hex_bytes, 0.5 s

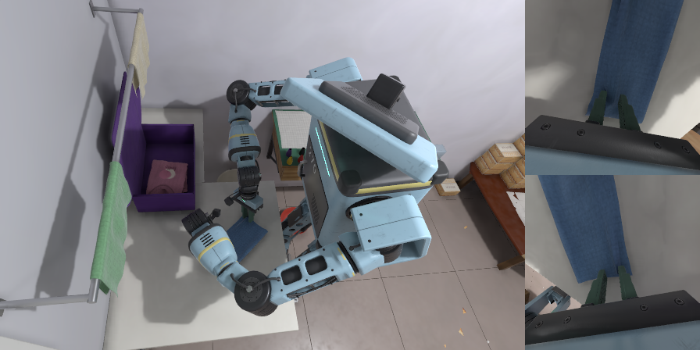R 92 1111 552, 9 95 -28, -74 26 62, 22. L -23 1110 412, 30 95 -5, 74 -26 -62, 22. Base. Camera 1139, 11 82 56, 99 -13 0

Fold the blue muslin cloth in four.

8058997E37BC7F07F9CD681275F7E584B7FE80CCCE800800800
